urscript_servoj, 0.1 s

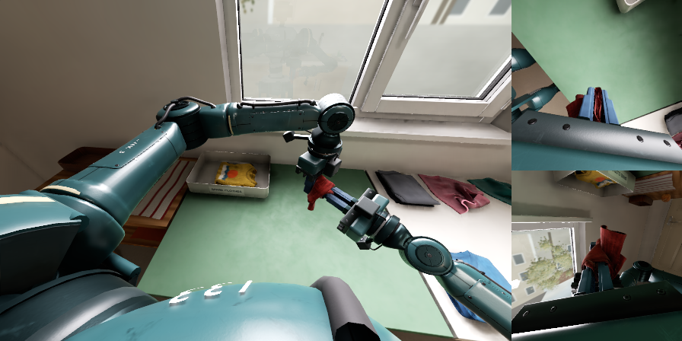R joints 35 50 -59 120 107 -4 112, 443 -23 296, 47 88 0, -85 45 -26, 8. L joints 88 15 -83 89 88 -96 137, 457 11 277, 0 0 -100, 89 -45 0, 11. Torso joints 470. Base. Head 22 42. Camera 107 31 625, 69 28 -67, 38 -93 0
servoj([0.6050, 0.8770, -1.0372, 2.0877, 1.8696, -0.0644, 1.9589]) # right
rq_move(237) # right
servoj([1.5317, 0.2697, -1.4565, 1.5564, 1.5355, -1.6729, 2.3868]) # left
rq_move(228) # left
set_torso([0.470])
set_base([0.000, 0.000, 0.0000])
set_head([0.3855, 0.7319])

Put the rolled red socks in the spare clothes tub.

servoj([0.5769, 0.8753, -1.0034, 2.0910, 1.8257, -0.0849, 1.8906]) # right
rq_move(234) # right
servoj([1.5313, 0.2701, -1.4556, 1.5551, 1.5365, -1.6740, 2.3848]) # left
rq_move(236) # left
set_base([0.000, 0.000, -0.0001])
set_head([0.3836, 0.7322])
